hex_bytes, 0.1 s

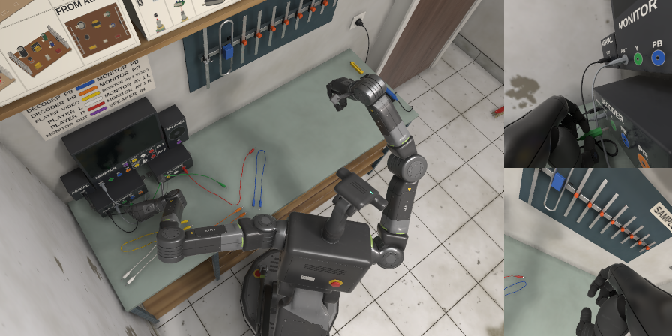R 353 1077 800, 0 100 0, -36 0 93, 8, tips 18 31 106, 18 64 108, 7 43 74, -10 40 66, -22 39 60. L -414 1564 567, -59 79 19, 74 42 53, 1, tips 18 -35 106, 19 -56 108, 7 -45 63, -10 -43 57, -22 -41 51. Base. Camera 1604, 6 89 45, 100 -6 0

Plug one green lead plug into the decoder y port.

803804801800800800E9A8008008008008008008008008008008008008008008008237F481A800800800FFF800800800800800800800800800800800800800800800800800800
